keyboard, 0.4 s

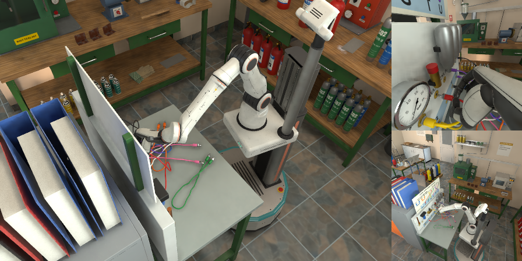R -275 1220 865, -51 80 -33, -54 0 84, 0, tips 26 55 155, 28 74 158, 9 64 89, -14 61 79, -31 59 72. Base. Camera 1409, 1 77 64, 100 -1 0

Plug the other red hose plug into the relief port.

> a7 r1 s5 e1
